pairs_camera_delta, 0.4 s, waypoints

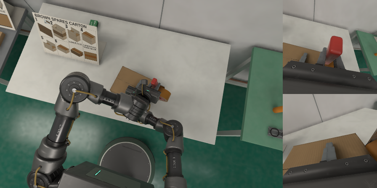R -3 -75 1197, 40 -75 54, 90 42 -9, 0. L 75 -52 966, 44 -52 74, 88 39 -25, 22. Base. Camera 1271, 0 -22 -98

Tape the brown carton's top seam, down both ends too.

R: position x=-6 y=+8 z=-8 rotation rx=+0.1 ry=+0.1 rz=-2.1 | L: position x=-70 y=-34 z=+12 rotation rx=-5.4 ry=+10.3 rz=-2.3 grip=-22
